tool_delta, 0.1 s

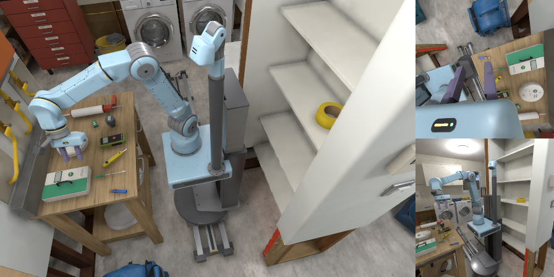R -513 702 474, 5 91 -42, -100 2 -9, 36. Camera 1074, -2 79 62, 100 3 0

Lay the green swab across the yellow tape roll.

R469525526487507525500
